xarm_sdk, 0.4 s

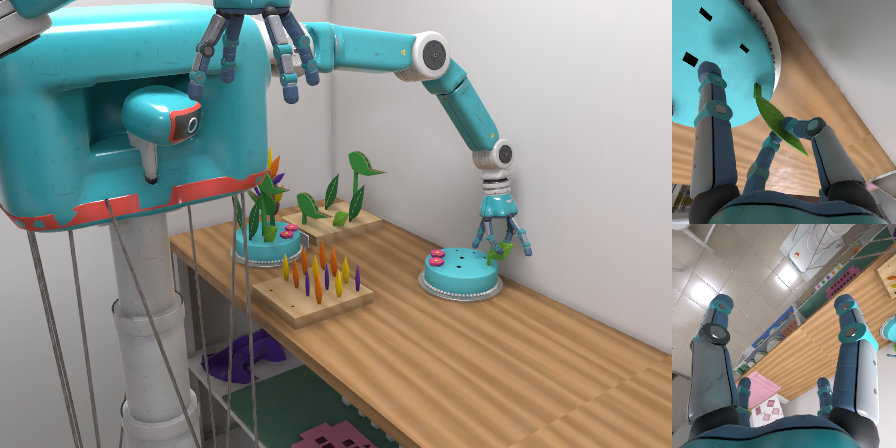R 419 21 604, 0 0 -100, 0 100 0, 126, tips 0 -73 123, 72 0 123, 0 72 123, -72 0 123. L 143 769 113, 25 -2 -97, 1 100 -2, 0, tips 0 6 122, 83 0 119, 0 -5 123, -75 0 122. Base. Camera 1095 -338 738, -77 53 -37, 57 82 -1
right.set_servo_cartesian([418.6, 21.1, 603.9, 180.0, -0.1, 180.0])
right.set_gripper_position(850)
right.move_thumb(0.0, -72.6, 123.2)
right.move_index(72.4, 0.0, 123.3)
right.move_middle(0.0, 72.4, 123.3)
right.move_ring(-72.4, 0.0, 123.3)
left.set_servo_cartesian([143.2, 768.9, 113.0, -178.7, 14.6, -180.0])
left.set_gripper_position(0)
left.move_thumb(0.0, 6.0, 122.3)
left.move_index(83.0, 0.0, 118.9)
left.move_middle(0.0, -5.2, 122.6)
left.move_ring(-75.3, 0.0, 121.6)
base.move(0.0, 0.0, 0.0)

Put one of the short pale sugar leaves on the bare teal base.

right.move_thumb(0.0, -72.5, 123.2)
left.set_servo_cartesian([142.2, 769.5, 99.7, -178.7, 14.6, -180.0])
left.move_thumb(0.0, -12.4, 109.3)
left.move_index(84.7, 0.0, 117.6)
left.move_middle(0.0, 20.7, 101.6)
left.move_ring(-75.0, 0.0, 121.8)
